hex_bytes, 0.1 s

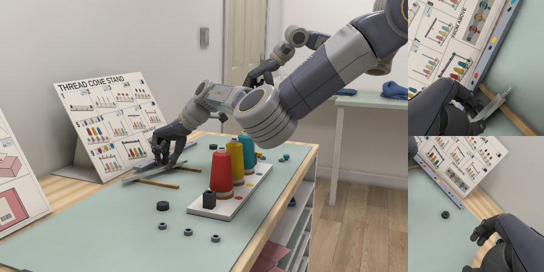R 184 203 1292, 0 100 0, -97 0 23, 41, tips 15 19 125, 24 75 125, 6 75 125, -10 40 66, -21 39 60. L -104 345 1011, -24 94 -25, 73 0 -69, 6, tips 15 -35 124, 24 -56 126, 6 -57 125, -10 -41 63, -21 -40 57. Base. Camera 372, 0 25 97, 100 0 0

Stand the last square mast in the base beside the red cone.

8008008008008008009328008008008008008008008008008008008008008008007E18007AC800800800FFF800800800800800800800800800800800800800800800800800800
